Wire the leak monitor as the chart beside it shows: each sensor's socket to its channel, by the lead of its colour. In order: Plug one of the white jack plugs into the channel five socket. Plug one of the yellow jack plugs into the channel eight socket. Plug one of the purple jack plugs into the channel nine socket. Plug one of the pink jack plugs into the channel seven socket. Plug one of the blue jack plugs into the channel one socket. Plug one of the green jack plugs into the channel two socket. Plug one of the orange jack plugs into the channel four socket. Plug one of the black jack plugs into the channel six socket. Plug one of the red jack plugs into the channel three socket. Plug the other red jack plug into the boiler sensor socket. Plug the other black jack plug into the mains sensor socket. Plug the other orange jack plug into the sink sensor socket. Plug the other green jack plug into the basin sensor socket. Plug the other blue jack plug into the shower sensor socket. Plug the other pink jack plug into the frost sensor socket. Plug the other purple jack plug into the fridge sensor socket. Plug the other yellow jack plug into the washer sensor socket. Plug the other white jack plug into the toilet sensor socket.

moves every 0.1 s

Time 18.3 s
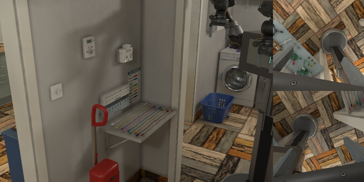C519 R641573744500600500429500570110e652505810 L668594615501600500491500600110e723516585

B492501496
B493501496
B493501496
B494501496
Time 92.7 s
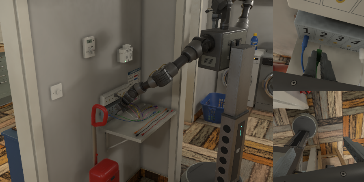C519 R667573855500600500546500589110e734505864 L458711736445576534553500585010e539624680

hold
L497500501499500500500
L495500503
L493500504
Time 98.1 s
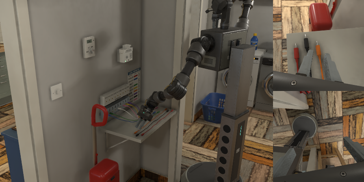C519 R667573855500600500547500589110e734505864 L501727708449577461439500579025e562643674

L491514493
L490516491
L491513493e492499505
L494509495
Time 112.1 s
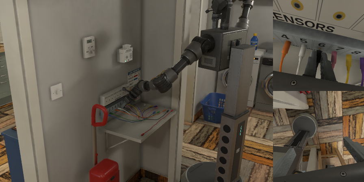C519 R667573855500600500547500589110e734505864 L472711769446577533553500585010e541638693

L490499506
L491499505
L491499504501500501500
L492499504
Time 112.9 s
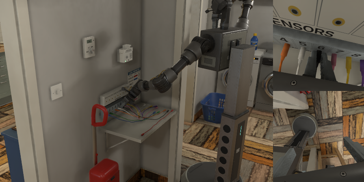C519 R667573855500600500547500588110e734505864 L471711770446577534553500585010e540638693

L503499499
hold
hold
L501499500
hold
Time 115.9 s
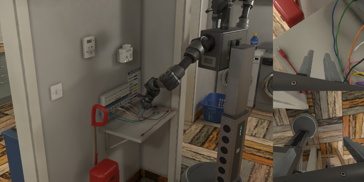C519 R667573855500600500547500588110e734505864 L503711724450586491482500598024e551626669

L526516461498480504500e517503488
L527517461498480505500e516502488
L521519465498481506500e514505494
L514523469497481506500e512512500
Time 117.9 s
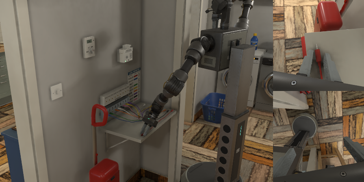C519 R667573855500600500547500589110e734505864 L509734698449577461439500579024e557635670

L500501500500500500476
hold
hold
hold
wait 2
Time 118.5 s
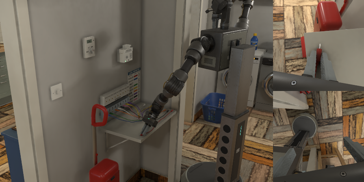C519 R667573855500600500547500588110e734505864 L509734698449577461439500579011e557635671

hold
hold
L499487500500503500500
L497473502500506500500
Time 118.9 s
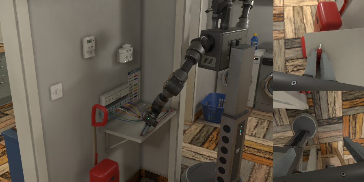C519 R667573855500600500547500588110e734505864 L509733698449577462440500580010e557634670

L492463506500512500500e483465487
L490461510500516500500e476457491
L486463513500519500500
L483468516500519500500
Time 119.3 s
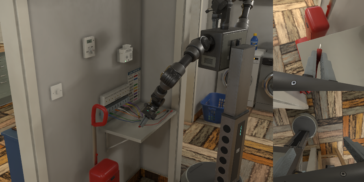C519 R667573855500600500547500588110e734505864 L506719701443577471454499589010e549618666

L479474520500519500500
L476479524500520500500
L472485527500520500500
L469489530500519500500
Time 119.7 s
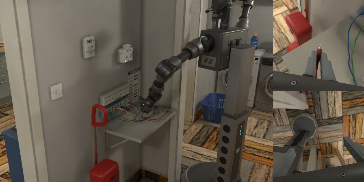C519 R667573855500600500547500589110e734505864 L496709711437577489484500599010e542608667

L468492531500519500500
L468494531500519500500
L469496532501520500500
L469498532501520500500
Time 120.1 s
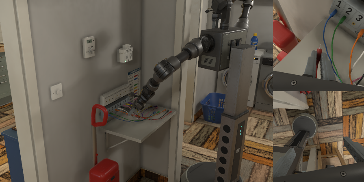C519 R667573855500600500547500588110e734505864 L483706724436577507511500599010e540609670

L469500531501519500500
L469502530500519500500
L470506529500519500500
L471510526500519500500
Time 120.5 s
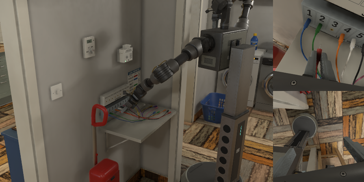C519 R667573855500600500547500589110e734505864 L471707736440577524537500593010e539616675

L475512521500516500500
L481510515500512500500
L490506508500507500500
hold
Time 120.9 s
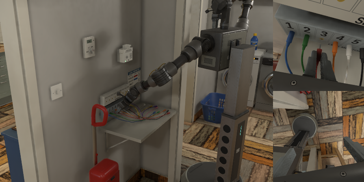C519 R667573855500600500547500588110e734505864 L463711743446577534553500585010e538623681

hold
hold
hold
L497500501
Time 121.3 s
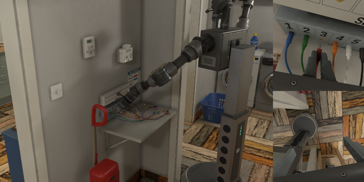C519 R667573855500600500547500588110e734505864 L463711743446577534553500585010e538623681

L495501502
L494500504
L493500504
L491500505
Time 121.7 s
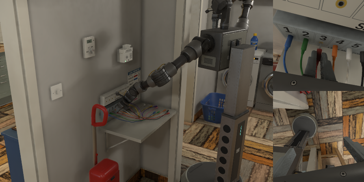C519 R667573855500600500547500588110e734505864 L461711744446577534553500585010e537625683

L490500506
L489499507
L488499507
L489499506
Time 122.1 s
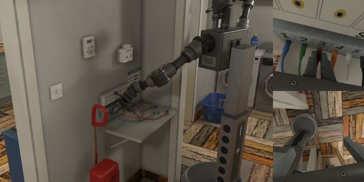C519 R667573855500600500546500589110e734505864 L459711746447578533553500585010e536626687

L488500506
L488500507
hold
L495500503
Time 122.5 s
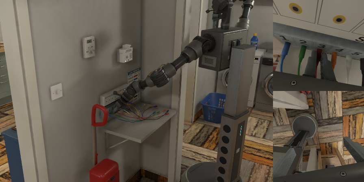C519 R668573855500600500546500589110e734505864 L458711747447578533553500585010e535627688

L499500500
L501500499
L502500498
L502500499501500501500
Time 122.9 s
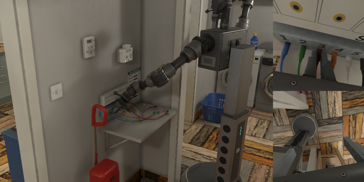C519 R667573856500600500547500588110e734505864 L458711747446577534553500585010e536626686

L502499499
hold
L502499498
hold
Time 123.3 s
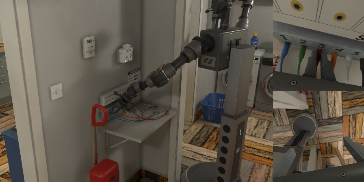C519 R667573856500600500547500588110e734505864 L458711747445577534553500585010e536626686

L502499499500500500512
hold
hold
hold
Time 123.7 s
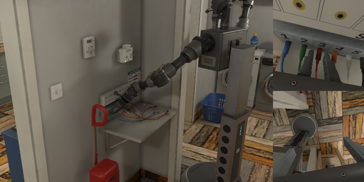C519 R667573855500600500547500589110e734505864 L458711746445576534553500585022e536626686

L505495500500501500500
L513485500500503500500
L525482504500508500500e499476481
L538489512500514500500e501478482
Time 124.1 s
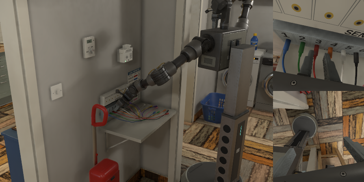C519 R666573856500600500547500589110e734505864 L463707747447576537557500582022e536621681

L547497518500518500500e502484486
L550500520500520500500
L548500520500520500500
L549501520500520500500
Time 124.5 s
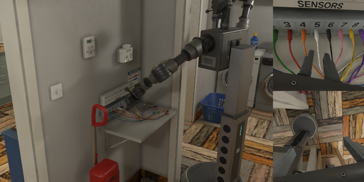C519 R667573855500600500547500588110e734505864 L483706754458577549576500565022e537615676

L549501520501520500503
L550501519500520499500
L549502518500520499500
L549503519500520500500
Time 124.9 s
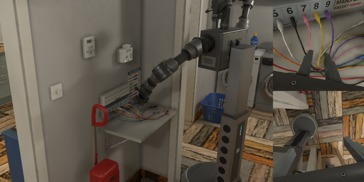C519 R667573855500600500547500588110e734505864 L503707761474577558591500541025e538614674

L549505519501520500500
L549507519500520500500
L548508518500520500500
L548510517500520499500
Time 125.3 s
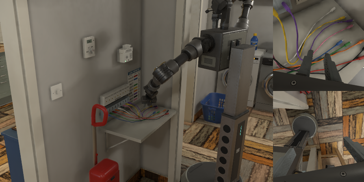C519 R667573855500600500547500589110e734505864 L523709768491577563599501514025e539618675

L548511517500520499500
L548512517500520500500
L549513517500520500500
L549514517500520500500
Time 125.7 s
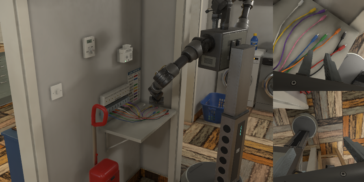C519 R667573855500600500547500589110e734505864 L543714774509577563599500486025e541626679

L545515517500520500500
L540520517500521499500
L529524515500518499500
L519525513500515500500
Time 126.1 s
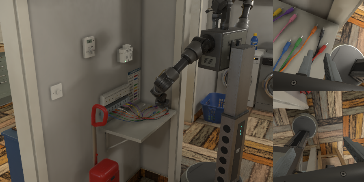C519 R667573855500600500547500588110e734505864 L557721780524577560593500462025e543636687

L510519508500510500500
L503509504
hold
L500500500500500500500
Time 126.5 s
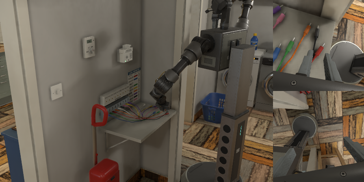C519 R667573856500600500547500588110e734505864 L561727783531577556588500452025e543640692

hold
L500500500500501500500
L500501501500504500500
L500502501500507500497
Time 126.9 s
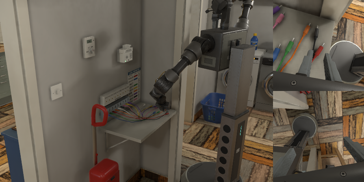C519 R667573855500600500547500589110e734505864 L561727783533576556586500450025e543640692

L501503502500510500500
L501502502500512500500
L501503502500512500500
L501503503500512500500
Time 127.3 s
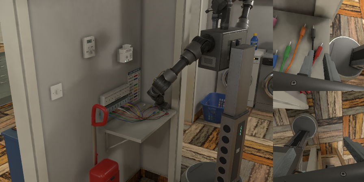C519 R667573855500600500547500588110e734505864 L562729784541576550578500437022e540641698

L501503502500512500500
L500503503500512500496
L501503503500512500500
L502505503499511500500
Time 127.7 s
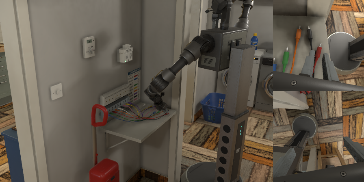C519 R667573855500600500547500588110e734505864 L562730785548576543566500425018e538642705

L505508504499507500500
L506511505
L505509504
L503505502
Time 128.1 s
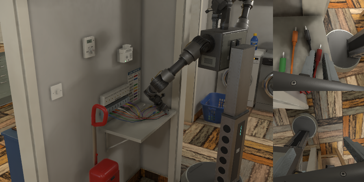C519 R667573856500600500547500589110e734505864 L564733787551576539561499421018e538644710

hold
L501502500500500500482
hold
hold
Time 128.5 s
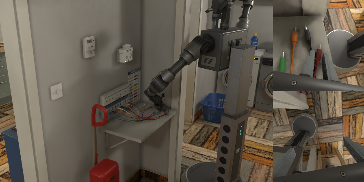C519 R667573855500600500547500589110e734505864 L564733787551576540562500421011e538644710

hold
L502502499
hold
hold
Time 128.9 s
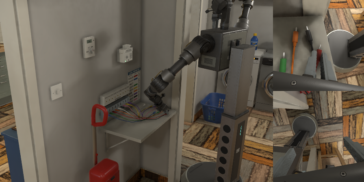C519 R667573855500600500547500588110e734505864 L564733787551576540562500421010e538644710

hold
hold
L500488498500498500500
L496473496500494500500
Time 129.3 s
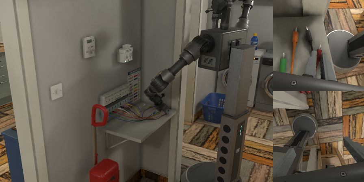C519 R667573856500600500547500588110e734505864 L564732787551576540562500422010e538644709

L489459495500488500500e491475469
L485452492500483500500
L483449491500481500500
L481449490500480499500
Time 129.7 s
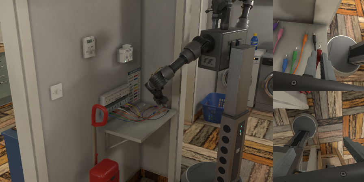C519 R667573855500600500547500589110e734505864 L558714784540577549577500436010e535632695

L479453489501481499500
L475457486501481500500
L471464483500480500500
L467469480500480500500
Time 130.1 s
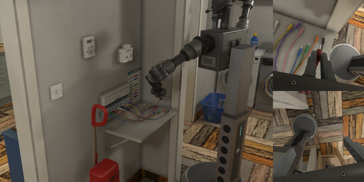C519 R667573855500600500547500588110e734505864 L549696779526577558591500460010e533616682

L462475476500480500500
L458480473501481500500
L456483471501481500500
L454484470500480500500
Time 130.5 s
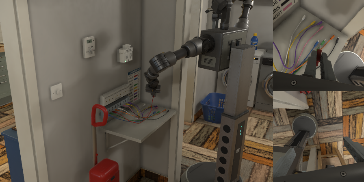C519 R667573855500600500547500589110e734505864 L532687768509577564599500486010e533598674

L454486470500480500500
L453487469500480500500
L454489469500480500500
L454491469500480500500
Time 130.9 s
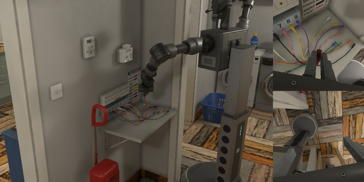C519 R667573855500600500547500588110e734505864 L513682757492577564599499514010e533583671

L454493469500480501500
L453494468500480501500
L453496467500480500500
L453497466500480500500
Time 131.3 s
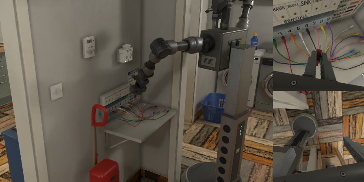C519 R667573855500600500547500588110e734505864 L494679744474576559591500541010e534576671

L454498468500481500500
L453499467499481500500
L454501467499480500500
L454502470499480501500
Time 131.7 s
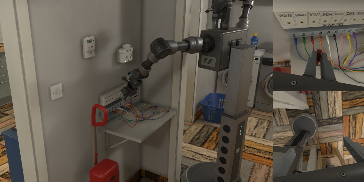C519 R667573855500600500547500588110e734505864 L474679731460577550577499564010e534577671

L455506480500480501500
L456510490500481500500
L464513501499484500500
L473512507499488500500
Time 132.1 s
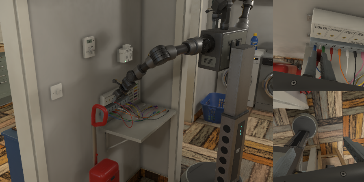C519 R667573855500600500547500589110e734505864 L457682726448577538558499581010e533589672

L486508507500493500500
hold
L500499501
hold
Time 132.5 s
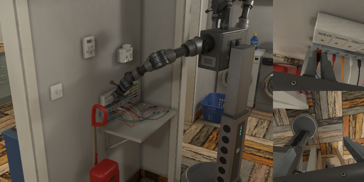C519 R667573855500600500547500589110e734505864 L453684728446577534553499585010e532595674

hold
hold
hold
L500500501
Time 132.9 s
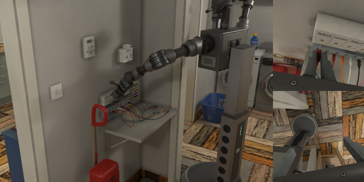C519 R667573855500600500547500588110e734505864 L453684728446577534553499585010e532595674

hold
hold
hold
hold
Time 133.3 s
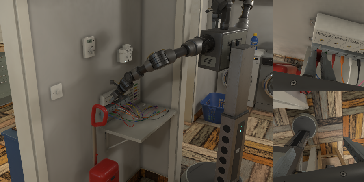C519 R667573855500600500547500588110e734505864 L453684728446577534553499585010e532595674

L499499501
L498499502
L498499503
L498499503
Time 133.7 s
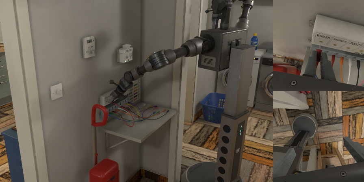C519 R667573855500600500547500588110e734505864 L452684729446577535553499585010e532596674

L497499503
L494499504
L491500505499500501500
L489500506
